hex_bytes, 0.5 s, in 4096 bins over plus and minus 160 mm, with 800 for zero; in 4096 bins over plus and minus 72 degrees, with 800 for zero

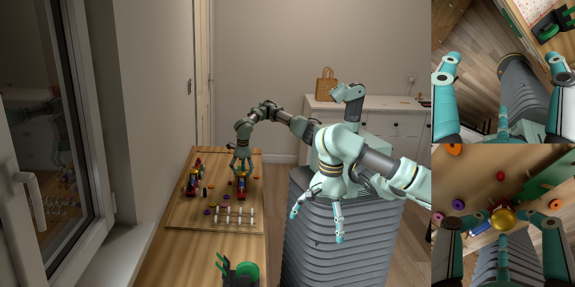R 131 812 1557, 0 100 0, 94 0 34, 52, tips 0 -34 147, 29 17 147, -30 17 147. L 297 565 795, 0 100 0, -96 0 29, 142, tips 0 82 147, 71 -41 147, -71 -41 147. Base. Camera 1697, 0 39 92, 100 0 0

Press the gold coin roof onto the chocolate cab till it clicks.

8017F9849800800800A5680081C8027E07F58048197F07FE800800800800800800000800800800800800800800800800800800800
